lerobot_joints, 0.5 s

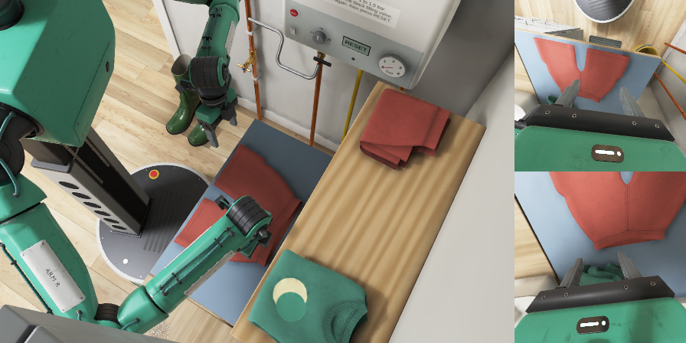R joints 45 40 -59 104 57 -95 72, 542 -207 1045, 0 1 -100, 32 95 1, 67. L joints 44 33 -67 129 52 -96 62, 402 57 1107, 11 -20 -97, 36 92 -15, 76. Torso joints 889. Base. Camera 671 -475 2142, -14 38 -91, 98 21 -6
{"right_j1.pos": 44.5, "right_j2.pos": 39.8, "right_j3.pos": -59.3, "right_j4.pos": 103.9, "right_j5.pos": 57.1, "right_j6.pos": -95.0, "right_j7.pos": 71.6, "right_grip.pos": 61, "left_j1.pos": 44.0, "left_j2.pos": 32.6, "left_j3.pos": -67.2, "left_j4.pos": 129.2, "left_j5.pos": 51.6, "left_j6.pos": -95.9, "left_j7.pos": 61.6, "left_grip.pos": 69, "t1.pos": 888.8, "forward.pos": 0.0, "left.pos": 0.0, "turn_left.pos": 0.0}

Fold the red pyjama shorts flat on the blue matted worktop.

{"right_j1.pos": 44.0, "right_j2.pos": 40.3, "right_j3.pos": -61.2, "right_j4.pos": 101.5, "right_j5.pos": 56.2, "right_j6.pos": -92.3, "right_j7.pos": 70.6, "right_grip.pos": 54, "left_j1.pos": 42.3, "left_j2.pos": 20.6, "left_j3.pos": -74.5, "left_j4.pos": 121.9, "left_j5.pos": 45.0, "left_j6.pos": -99.9, "left_j7.pos": 67.2, "left_grip.pos": 59, "t1.pos": 888.1, "forward.pos": 0.0, "left.pos": 0.0, "turn_left.pos": 0.0}
